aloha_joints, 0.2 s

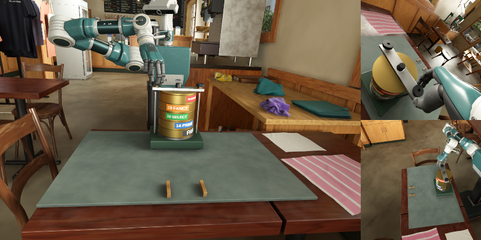R joints 128 62 -99 136 89 -78 62, 402 -121 259, -2 -2 -100, 97 24 -2, 33, tips 14 22 124, 24 70 125, 6 70 125, -10 42 56, -22 42 51. Torso joints 564. Base. Camera 1266 -281 412, -90 28 -33, 28 96 6
[2.233, 1.075, -1.720, 2.373, 1.546, -1.358, 1.082, 0.34, 0.014, 0.022, 0.124, 0.024, 0.070, 0.125, 0.006, 0.070, 0.125, -0.010, 0.042, 0.056, -0.022, 0.042, 0.051, 0.564, 0.000, 0.000, 0.000]

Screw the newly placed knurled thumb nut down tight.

[2.157, 1.172, -1.687, 2.295, 1.731, -1.177, 0.491, 0.37, 0.014, 0.021, 0.124, 0.024, 0.072, 0.125, 0.006, 0.071, 0.125, -0.010, 0.040, 0.058, -0.021, 0.040, 0.053, 0.565, 0.000, 0.000, 0.000]
